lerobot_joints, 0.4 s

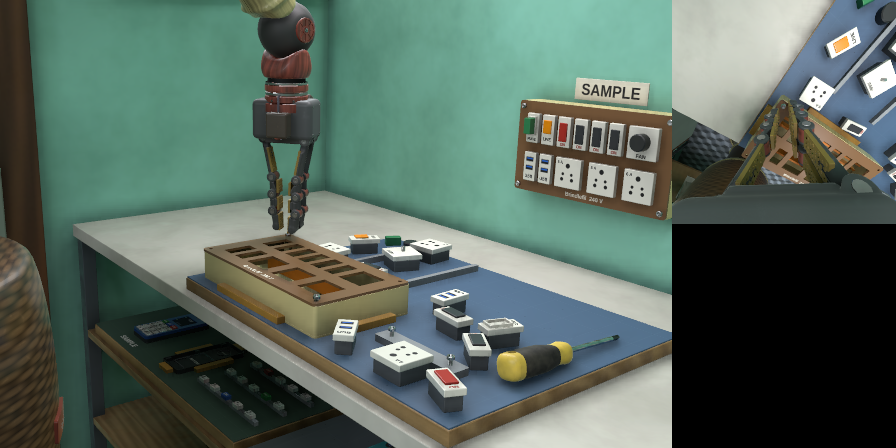R joints -33 16 32 90 0 40 152, 511 310 95, 1 1 -100, 87 -49 0, 15. Torso joints 218. Camera 304 -818 380, 24 94 -25, 97 -24 2
{"j1.pos": -32.7, "j2.pos": 16.5, "j3.pos": 32.3, "j4.pos": 90.0, "j5.pos": 0.2, "j6.pos": 40.3, "j7.pos": 151.8, "grip.pos": 11, "t1.pos": 217.5}

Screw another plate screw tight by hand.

{"j1.pos": -30.6, "j2.pos": 14.2, "j3.pos": 32.7, "j4.pos": 92.2, "j5.pos": 0.2, "j6.pos": 40.3, "j7.pos": 123.8, "grip.pos": 12, "t1.pos": 217.5}
